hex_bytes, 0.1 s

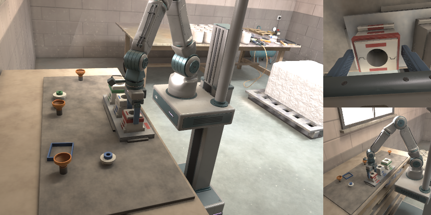R -61 522 941, 0 100 0, -35 1 94, 90. Base. Camera 614, 5 45 89, 99 -10 0

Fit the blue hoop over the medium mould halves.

80C7FB7998008008000E9800800800
